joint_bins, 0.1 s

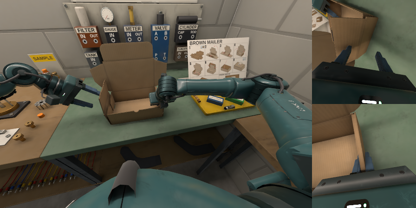R joints 83 39 -88 115 -130 84 -102, 506 -124 28, 55 -2 -83, 0 -100 3, 9. L joints 89 58 -86 98 -65 58 -142, 515 170 99, 21 -64 -74, 0 75 -66, 72. Torso joints 282. Base. Head -13 42. Camera 110 -18 396, 72 -16 -67, -22 -98 0

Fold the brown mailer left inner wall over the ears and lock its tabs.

128 128 128 128 128 128 128 0 129 124 126 134 117 119 141 167 128 128 128 128 128 128
